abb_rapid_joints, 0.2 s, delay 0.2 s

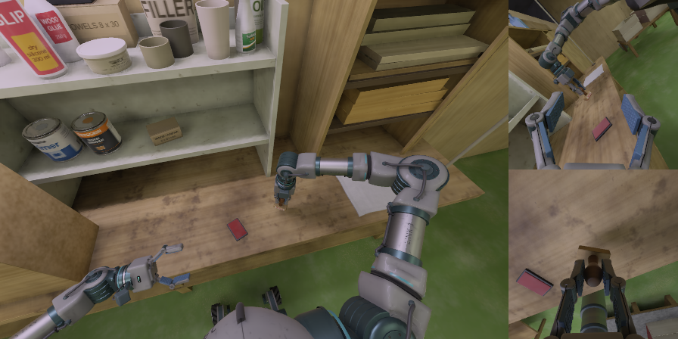R joints 118 47 -120 112 -80 74 -96, 459 -223 90, 0 -2 -100, -41 -91 1, 24. L joints 43 86 -64 135 -2 42 -159, 290 138 183, -1 -100 1, -71 0 -70, 80. Torso joints 304. Base. Head -14 51. Camera 107 -19 779, 60 -15 -78, -25 -97 0
T_ROB_R: MoveAbsJ [118.1,47.2,-119.9,112.1,-80.0,73.9,-96.1], vmax, fine, tool0;
T_ROB_R: g_MoveTo 23.8;
T_ROB_L: MoveAbsJ [42.9,86.4,-64.3,135.5,-1.9,41.9,-159.1], vmax, fine, tool0;
T_ROB_L: g_MoveTo 80.0;
Set_torso [303.9];
Set_base [0.0,0.0,0.0];
Set_head [-14.4,51.4];

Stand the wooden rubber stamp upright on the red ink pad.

T_ROB_R: MoveAbsJ [117.1,33.0,-117.0,112.8,-78.2,70.6,-65.0], vmax, fine, tool0;
T_ROB_R: g_MoveTo 14.7;
T_ROB_L: MoveAbsJ [43.0,86.5,-64.2,135.5,-1.8,41.9,-159.1], vmax, fine, tool0;
Set_base [0.0,0.1,0.0];
